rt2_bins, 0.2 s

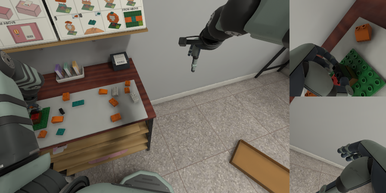R 550 -116 1104, 0 0 -100, 100 0 0, 81, tips 13 -10 103, 18 89 104, 3 90 105, -11 90 102. L 369 621 847, 1 -1 -100, 43 -90 1, 17, tips 14 -19 91, 14 -58 92, 5 -38 53, -8 -36 47. Base. Camera 128 12 1398, 60 8 -79, 14 -99 0

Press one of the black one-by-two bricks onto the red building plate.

0 128 128 128 128 128 128 0 128 128 128 128 128 128 128 128 128 128 128 128 127 128 125 128 128 128 251 128 128 128 128 128 128 128 128 128 128 128 128 128 128 128
